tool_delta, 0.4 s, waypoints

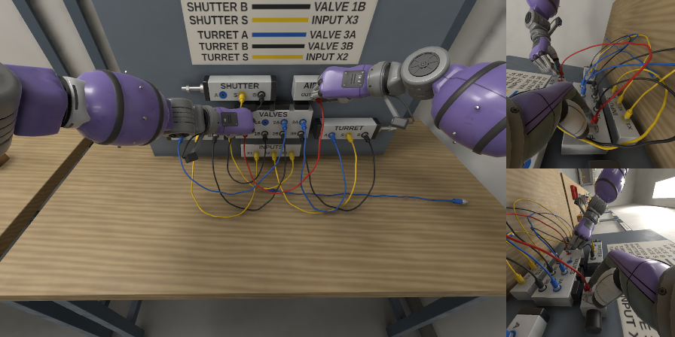R 166 276 532, -16 63 76, -98 -20 -3, 1, tips 15 35 124, 16 57 125, 6 45 63, -10 43 56. L -21 379 531, 15 69 71, -98 21 1, 2, tips 15 -34 125, 16 -56 126, 7 -45 63, -10 -43 56. Base. Head 0 45. Camera 528, 0 70 71, 100 0 0

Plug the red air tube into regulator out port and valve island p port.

R494497507500500500499t502529487i506472485m500500500r500500500 L493502507500500500499t503468486i506531484m500500500r500500500
